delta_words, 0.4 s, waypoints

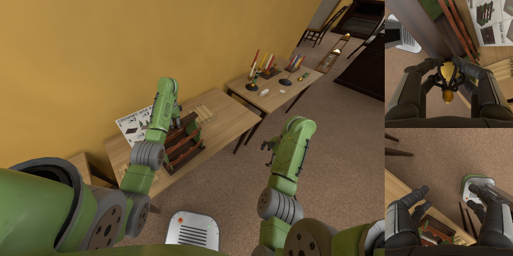R 408 638 305, 0 100 0, -7 0 -100, 77, tips 19 -46 146, 18 47 147, -18 46 147, -18 -46 146. L -99 587 492, 4 100 -2, -10 3 99, 12, tips 21 12 143, 18 -16 145, -18 -15 144, -18 16 145. Base. Camera 914, 0 79 62, 100 0 0

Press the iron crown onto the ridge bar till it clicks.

R left 1 tipaway 0 open 1t500499500i500500500m500500500r500500500 L left 5 down 3 near 2 tipleft 1 close 12t497468479i500548464m500547463r506452462 B499500500
